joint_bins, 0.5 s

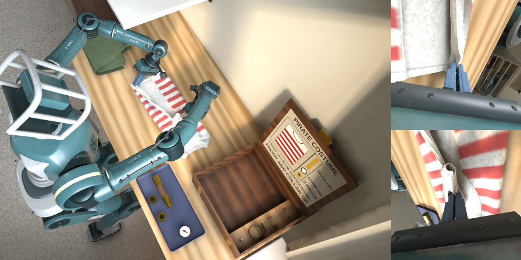R joints 96 1 -113 39 -52 107 -58, 504 -69 47, -53 -3 -85, 85 7 -53, 2. L joints 97 38 -111 81 -54 104 -46, 405 222 34, -64 -4 -77, -77 -6 64, 4. Torso joints 250. Base. Camera 180 -614 1284, 25 36 -90, 88 -48 5

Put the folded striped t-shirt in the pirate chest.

127 122 128 114 127 133 122 55 129 126 129 123 129 131 126 53 128 128 128 128
